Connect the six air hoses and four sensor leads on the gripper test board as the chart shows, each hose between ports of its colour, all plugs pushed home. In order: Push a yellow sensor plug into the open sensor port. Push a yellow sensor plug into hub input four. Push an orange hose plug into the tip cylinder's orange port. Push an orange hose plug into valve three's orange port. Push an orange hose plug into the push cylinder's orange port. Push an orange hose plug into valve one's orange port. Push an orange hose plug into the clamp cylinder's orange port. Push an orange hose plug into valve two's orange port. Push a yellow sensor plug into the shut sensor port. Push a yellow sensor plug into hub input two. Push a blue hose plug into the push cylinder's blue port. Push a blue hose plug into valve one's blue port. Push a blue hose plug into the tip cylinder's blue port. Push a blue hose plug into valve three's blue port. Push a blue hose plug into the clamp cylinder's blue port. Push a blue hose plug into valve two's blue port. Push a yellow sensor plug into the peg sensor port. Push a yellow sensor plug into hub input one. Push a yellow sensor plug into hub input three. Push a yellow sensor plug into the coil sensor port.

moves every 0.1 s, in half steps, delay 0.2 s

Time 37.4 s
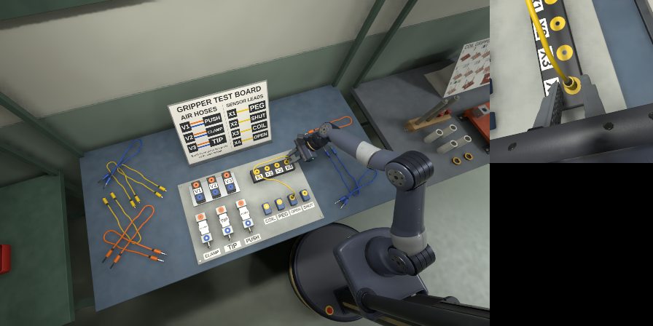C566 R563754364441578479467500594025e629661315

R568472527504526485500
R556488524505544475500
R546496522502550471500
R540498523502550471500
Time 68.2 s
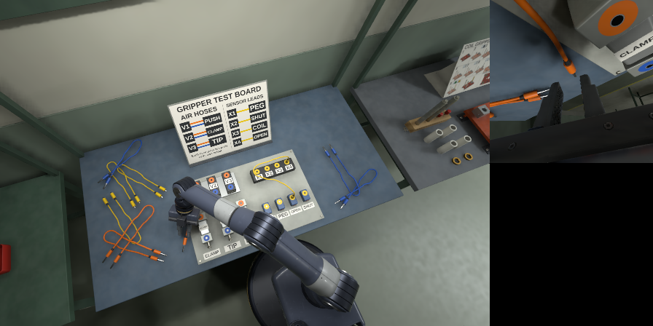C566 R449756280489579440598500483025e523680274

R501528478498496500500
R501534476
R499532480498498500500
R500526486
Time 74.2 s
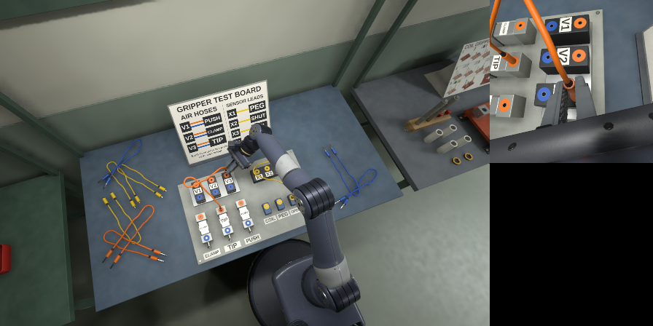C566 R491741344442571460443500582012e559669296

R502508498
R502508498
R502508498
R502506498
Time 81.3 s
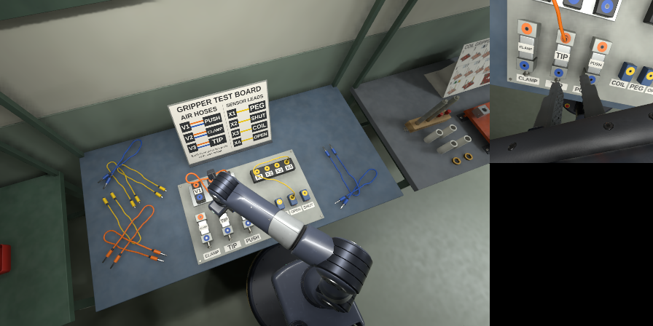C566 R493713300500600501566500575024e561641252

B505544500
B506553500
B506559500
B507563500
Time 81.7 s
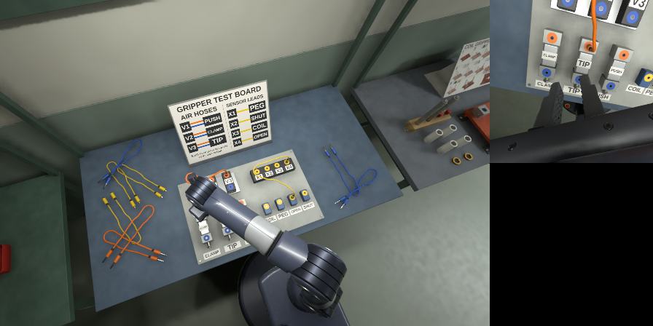C566 R477714296500600501566500575024e547641248

B508565501
B508565501
B507564500
B507563500
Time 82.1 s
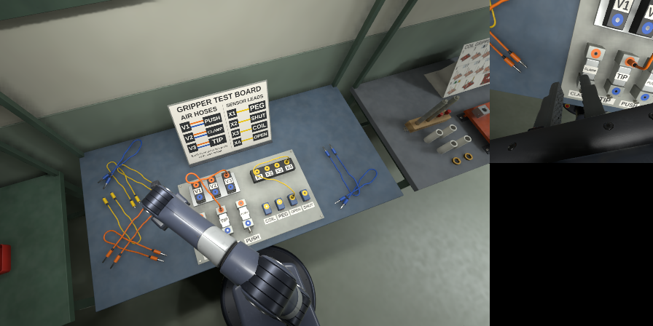C566 R449714289500600501566500575024e520641242

B507559500
B506552500
B505544500
B504535500
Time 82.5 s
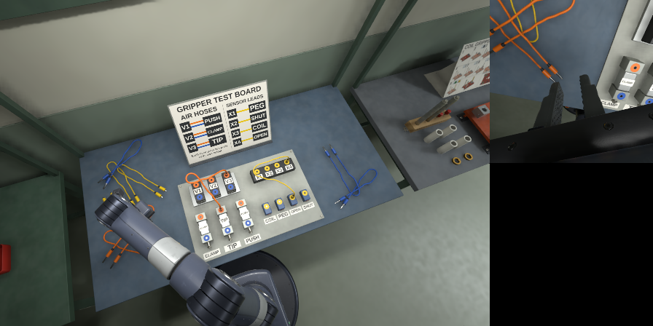C566 R422714283500600501566499575024e493641236

B503526500
B501516500
hold
hold
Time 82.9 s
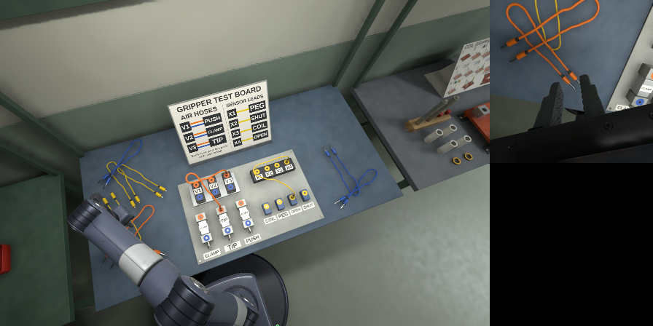C566 R409714280500600501566499575024e478641232

hold
hold
R490512497498506498500
R479526497495514495500
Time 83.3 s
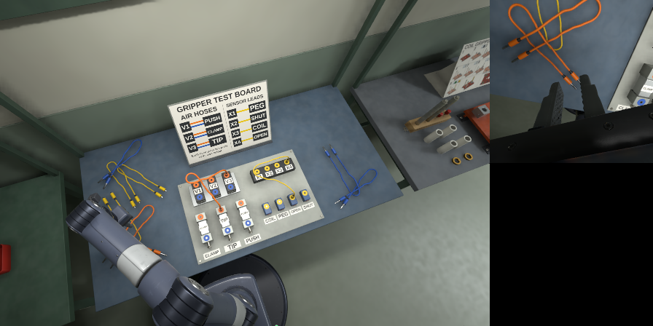C566 R409714280500600501566500575024e476641232

R475530493491524491500
R475530491486532488500
R473532492480540487500
R468536490476548485500
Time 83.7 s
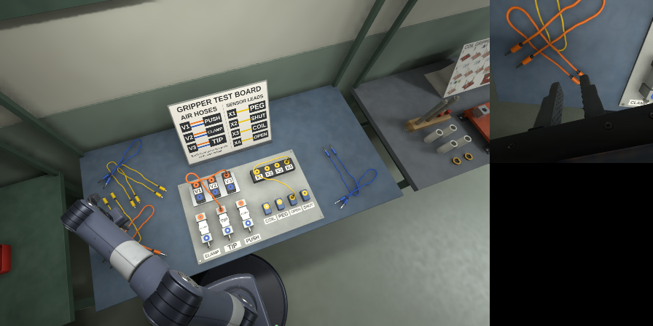C566 R404719279505600495575500566024e470644235

R468534490476548487500
R468534488474550489500
R468534488473550492500
R466536489471550494500
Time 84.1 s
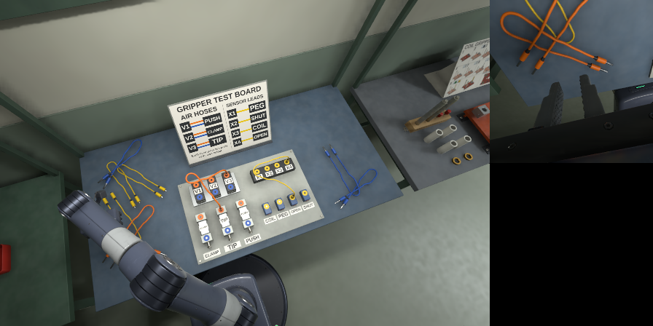C566 R396727277510596475593500536024e459653243

R462536489471550498500
R462534487472550502500
R464534489472548504500
R464536489473548506500
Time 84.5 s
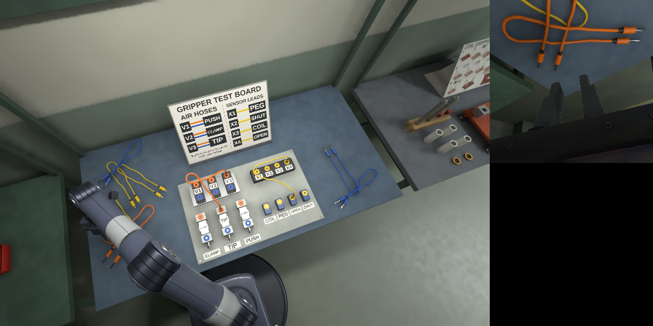C566 R388735274500588453600499499024e453661251

R464542489473550508500
R466546489475544510500
R474554486485528508500
R484558484497512505500
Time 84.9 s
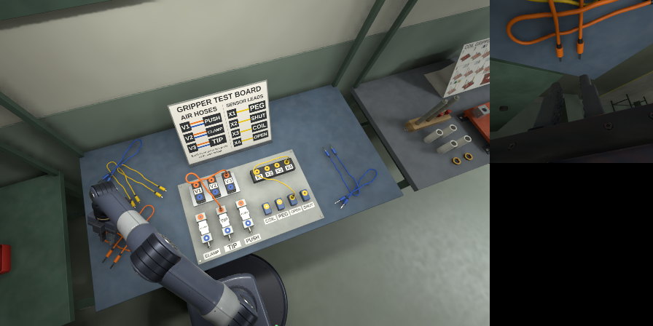C566 R379744272476576440593499463024e452665257

R490546485
R497532490500500500500
R501516496
hold
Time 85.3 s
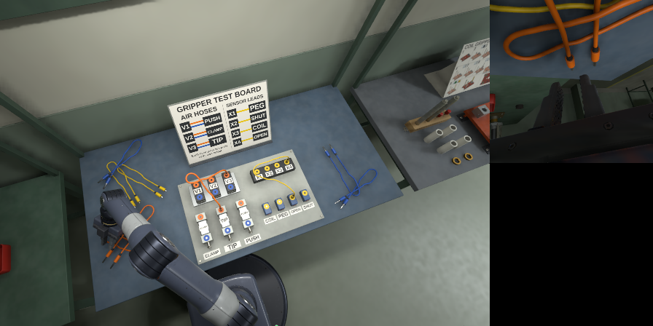C566 R375755269469573439589500455024e449669259

hold
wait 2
R499506492504504497500
R496516484510510497500
R493526479513514494500
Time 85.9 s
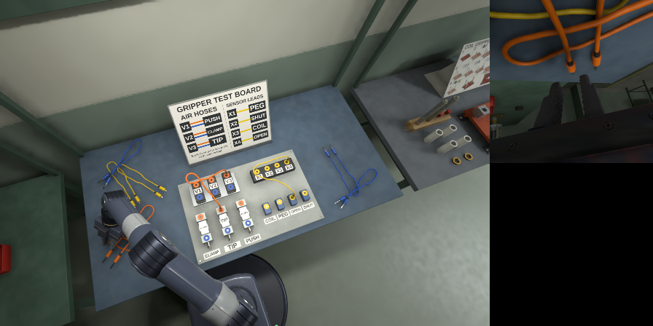C566 R375756269469573439589500455024e448670259

R493530477515516492500
R495528478509512495500
R498524484
R499520492502500500500
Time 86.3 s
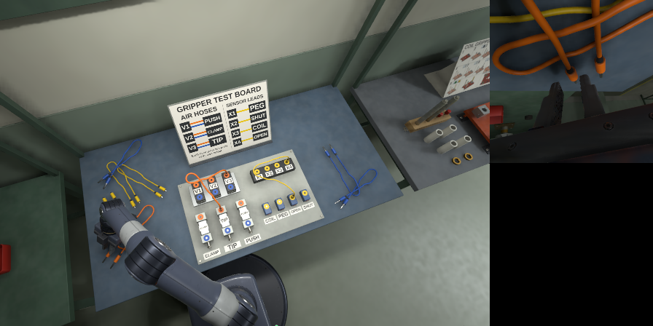C566 R373762265467579448585500447024e448667254

R499514496
R502506498
hold
hold
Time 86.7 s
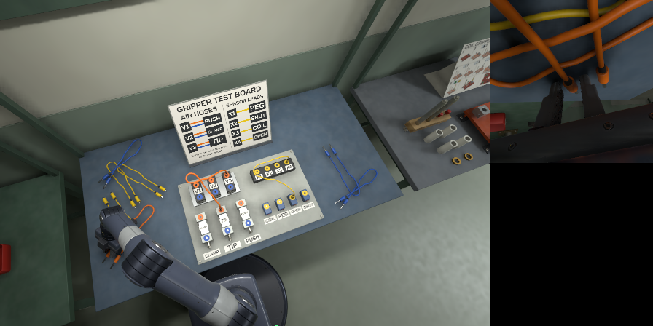C566 R373767263467580450584500445024e446668254

R502498500500500500475
hold
hold
hold
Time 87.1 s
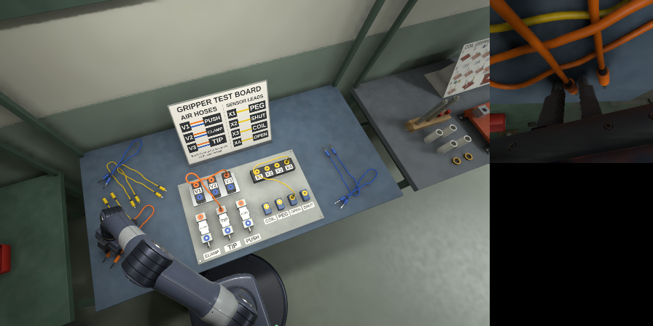C566 R373767263467580450584500445016e446668254

hold
hold
R502476500
R502452500
R504426499
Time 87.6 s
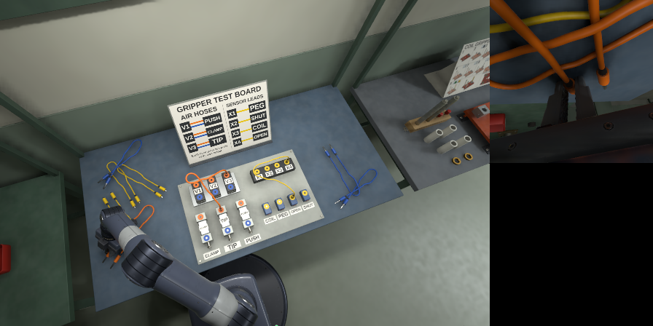C566 R373767263467580450584500445012e446668254

R510410499502494500500
R522394497509480495500
R532392496519464491500
R536404497525452490500
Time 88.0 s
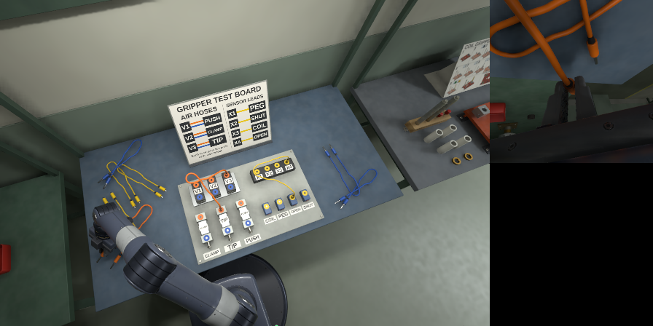C566 R374753263468581451584501446012e451662250

R538420499527446490500
R538428501529446492500
R538428501532446496500
R538426501532444498500
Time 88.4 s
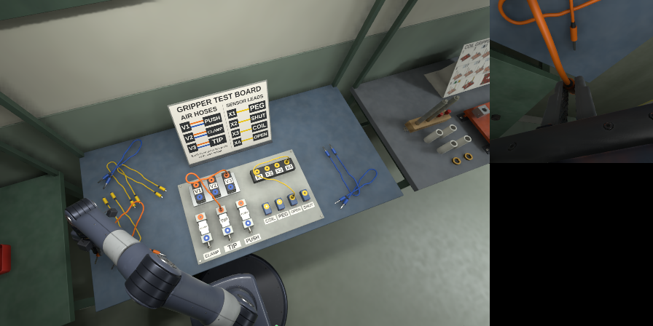C566 R381732263489590459597501477012e455655243

R538426499533444501500
R536428501531446506500
R535426501531444508500
R533426501530444512500
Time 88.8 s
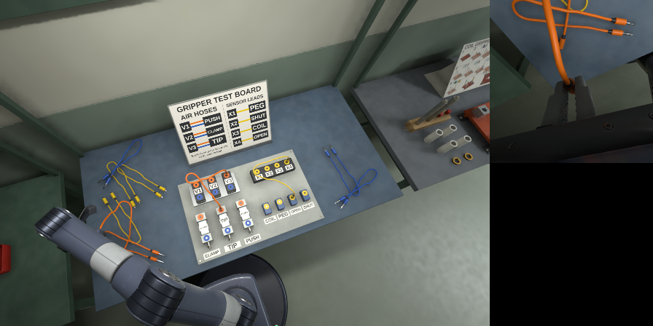C566 R389716263503598480598501517012e461649235

R531426502528446514500
R532426499525446517500
R532426498523446521500
R536428497521448523500
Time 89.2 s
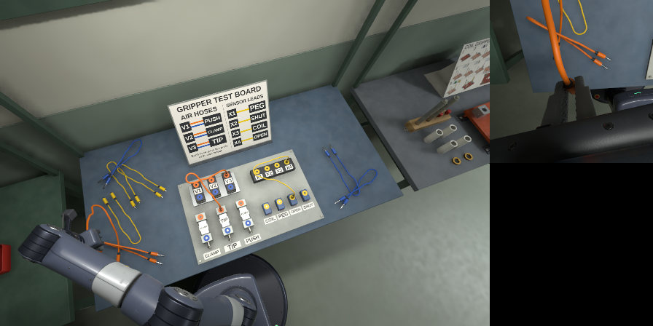C566 R396700263497600503583501556012e473641226

R542432496520448525500
R550442493516448526500
R557450488514446528500
R559462488512450529500
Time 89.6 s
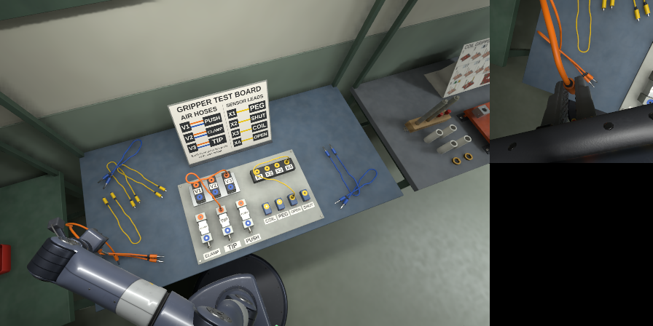C566 R403685263477596514554501584012e492636218

R561472485508454527500
R557484486503456524500
R557492486501458522500
R557498486501460522500
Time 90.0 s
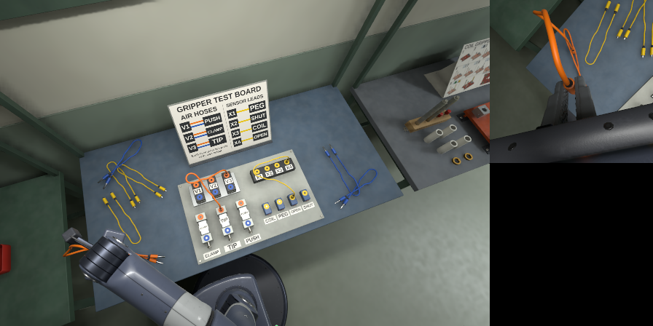C566 R416677260453588508518500598012e511636207

R557500486499462522500
R566506483497462521500
R576516481497464519500
R582542482498474514500
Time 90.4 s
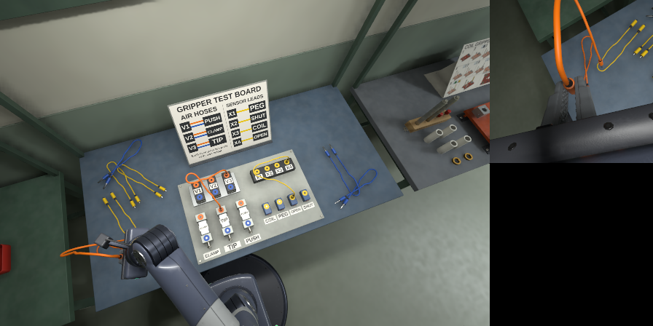C566 R428676256438578492487500599012e516638196

R585570488497484508500
R574588512
R562596540
R568584565
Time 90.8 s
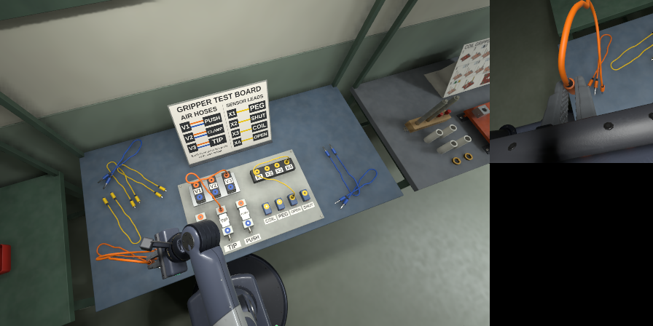C566 R445685252432570477468499595012e512639187

R580564580
R587552587
R589546588
R589544588
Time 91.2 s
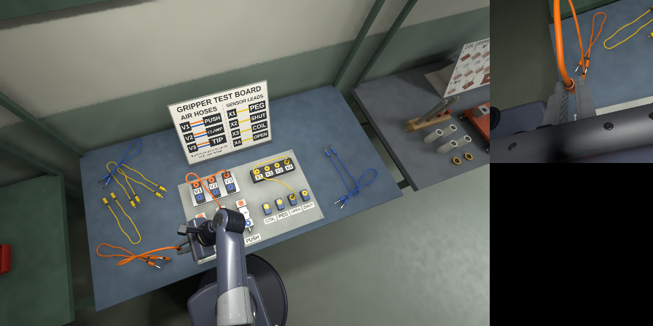C566 R460702265432570477467500594012e504636199

R587544589
R589544588
R587544587
R587548589
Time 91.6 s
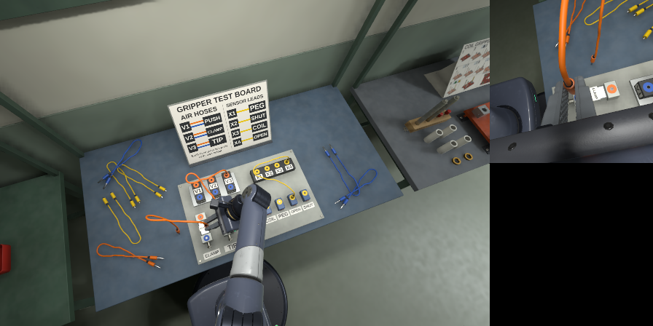C566 R479711284432570476467500594012e505636223

R585552587
R575562576
R566576563
R540580541
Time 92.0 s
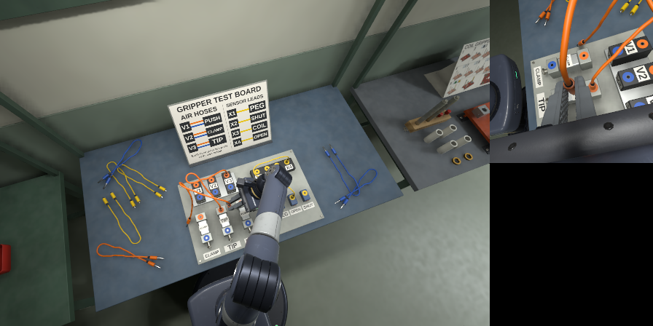C566 R497721303432570476467500594012e514642246

R519576520
R505560505
R500538500
R500518498
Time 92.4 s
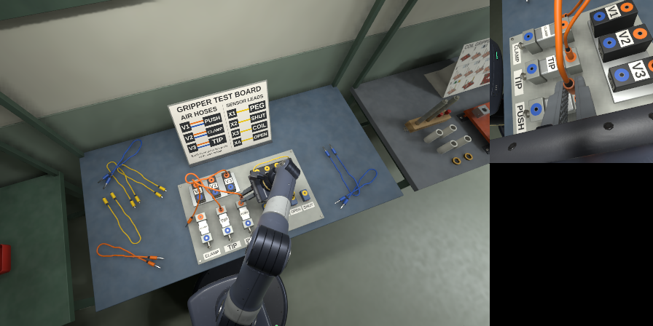C566 R507737313433570476467500594012e521651261

R500506498
hold
hold
hold
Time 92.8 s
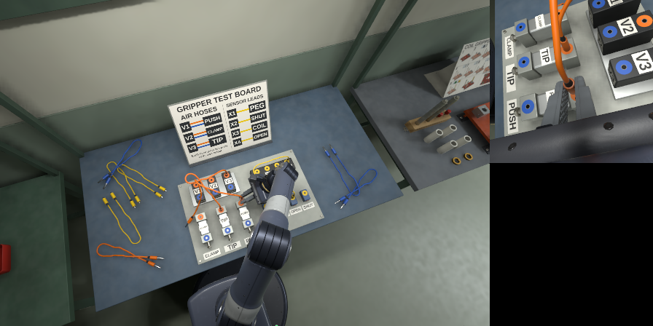C566 R507742313433570476467500594012e522653263

hold
R498498498
hold
R498500498
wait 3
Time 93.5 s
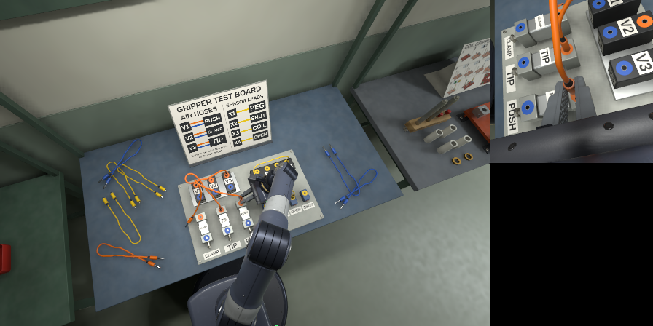C566 R507742313433571476467500594012e522653263

R500500498500498502500
R499504496
R499508496500500502500
R499510496
R500512498
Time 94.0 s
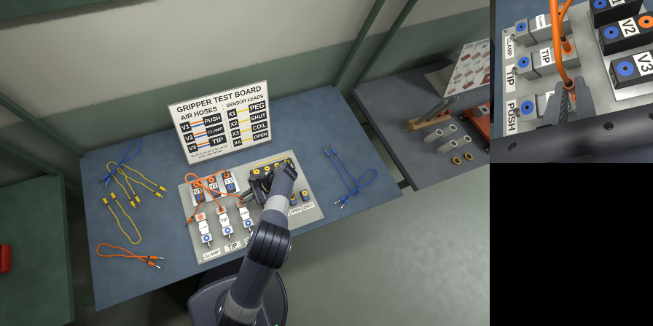C566 R506743313433570476466500594012e522653263

R500510500
R500510500
R500510498
R500508498
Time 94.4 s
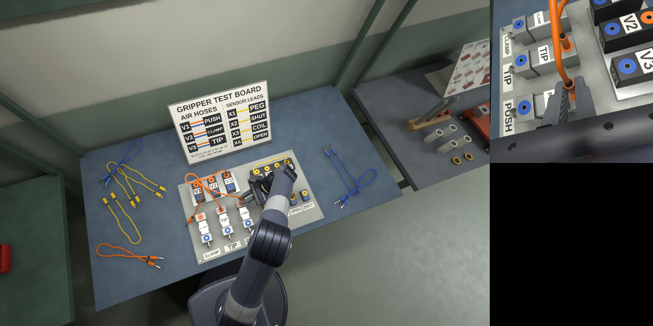C566 R506746313432570476466500594012e523654264

R500504498
hold
hold
R500506498
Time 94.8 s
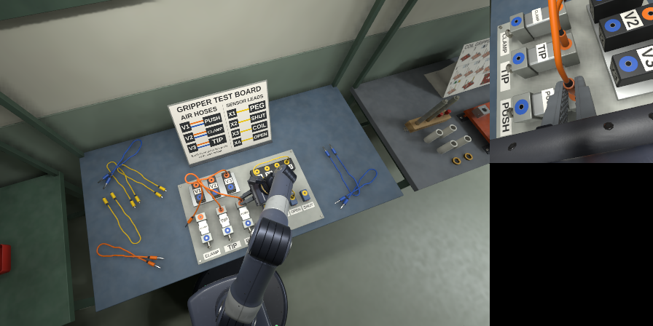C566 R506747313432570476466500594012e523655265

R500512498
R500516498
R500520498500500500500
R500518498
R500520498
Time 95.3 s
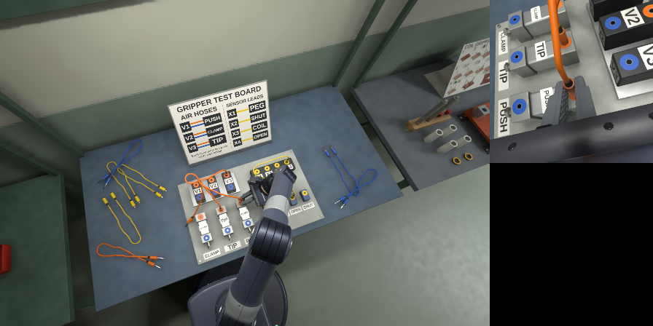C566 R506749313432569476467500594012e523655266

R500526498
R500526498
R500518498
hold
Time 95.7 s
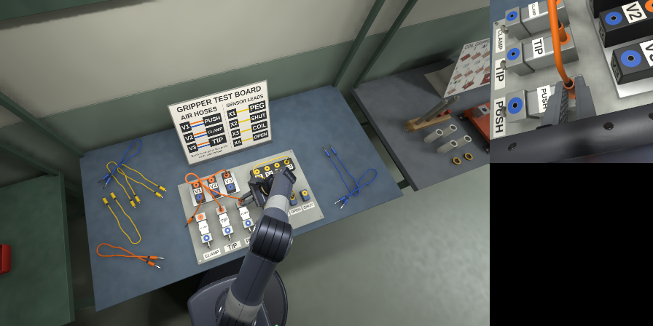C566 R507752313431569476466499594012e524657268

hold
R500506498
R500502498500500498513
hold
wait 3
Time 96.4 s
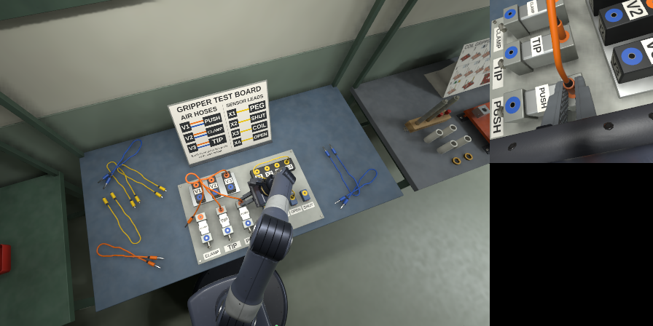C566 R507753313431569476466499594012e524657268

hold
R500498498
hold
hold
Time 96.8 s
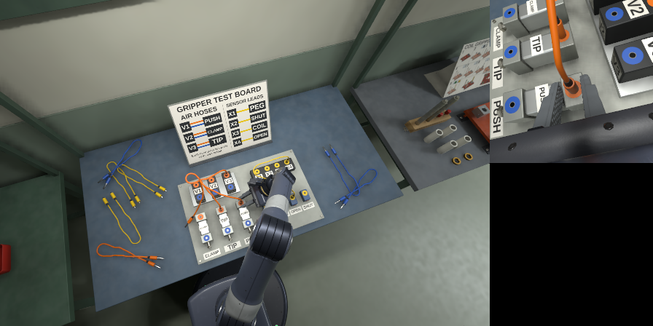C566 R507753313432569476466500594025e524657268

hold
R515484504
R531466508
R550448513502502498500
R561434516501504496500
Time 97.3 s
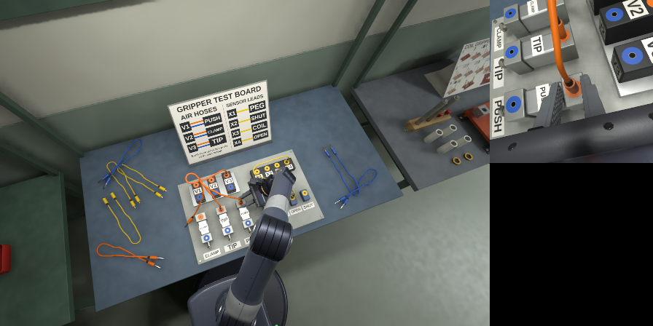C566 R508752313432569476466500594025e525657268

R566420521504518487500
R560410524507534479500
R539412521508544471500
R517422518507548465500
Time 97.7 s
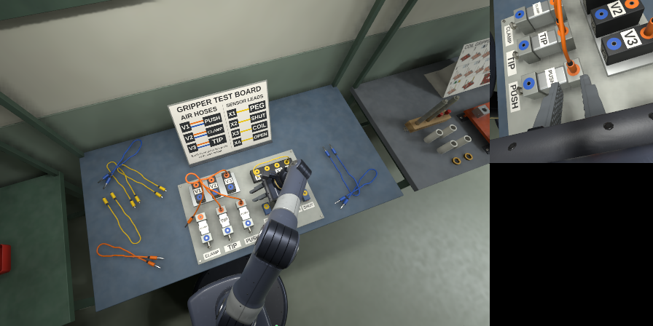C566 R520738317434573482473500596025e527654262

R500424516505552461500
R494428515499552462500
R491430511495550464500
R491432509493548467500
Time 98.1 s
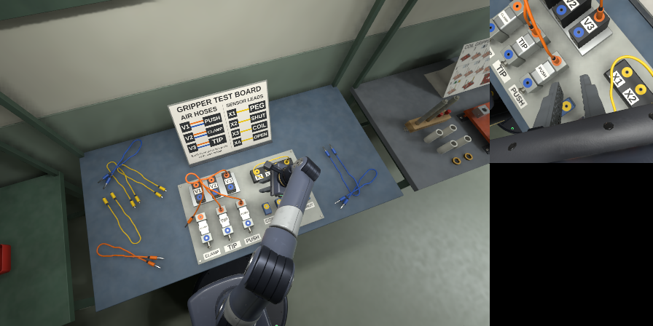C566 R525719321453588507509497600025e519643245

R487434506491548467500
R480438503488548469500
R469444496484548470500
R460456489482548474500
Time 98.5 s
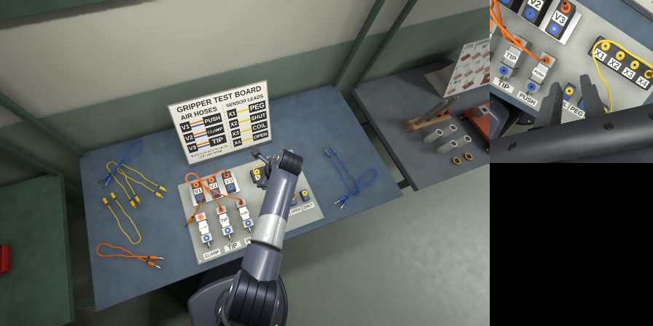C566 R523705323482597515543494590025e510638235

R445474484489550481500
R432496477495554491500
R429516470499556496500
R433532469502554498500
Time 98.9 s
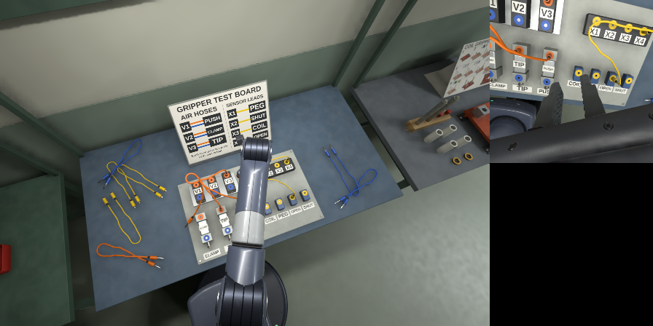C566 R515695321505600507572492569025e505638234

R435540469500554498500
R437544470498554498500
R437546468495556497500
R437546467493556497500
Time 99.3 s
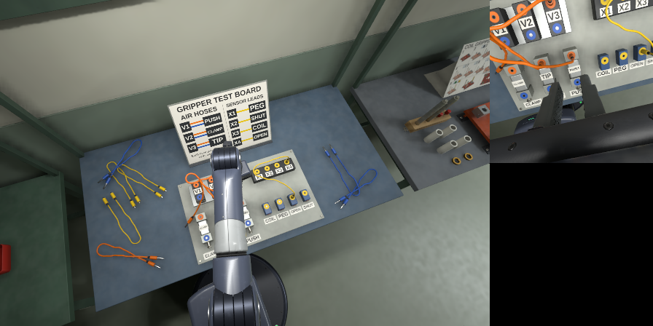C566 R500701315510599503593489534025e501637230

R434546465490558497500
R432548463490560499500
R428550464490564499500
R428550462488564502500
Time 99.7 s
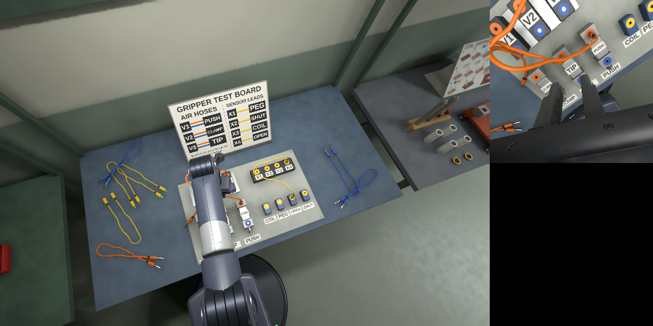C566 R485711308513599494599487493025e498637232

R426554464488564504500
R425560470488562504500
R429580482490554503500
R438594493494542503500
